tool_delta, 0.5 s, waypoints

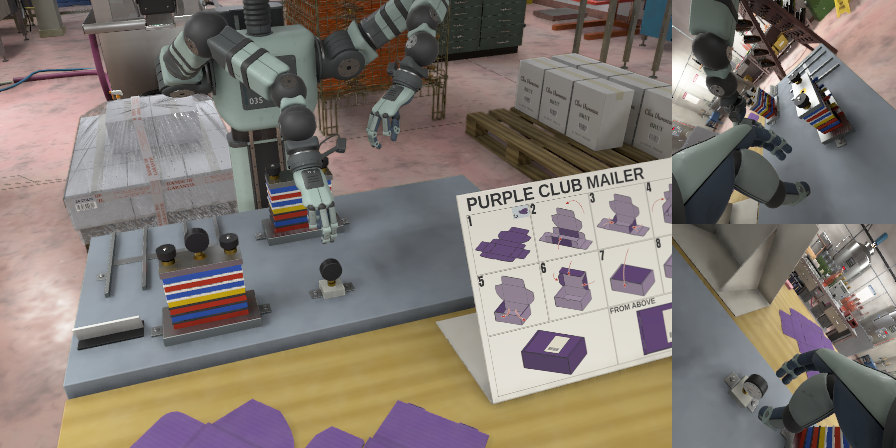R -47 525 903, -1 100 0, 31 1 -95, 40, tips 12 13 104, 20 65 105, 6 66 105, -9 34 55. L 86 449 1153, 0 100 0, 75 0 66, 40, tips 13 -13 105, 20 -65 105, 6 -66 105, -8 -34 55. Base. Camera 648, -2 49 87, 100 4 0

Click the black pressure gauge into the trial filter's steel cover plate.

R503522515499501504501t500501500i500499501m500500500r500500500 L500500500500500500499t501500500i500499500m500500500r500500499 B500500500
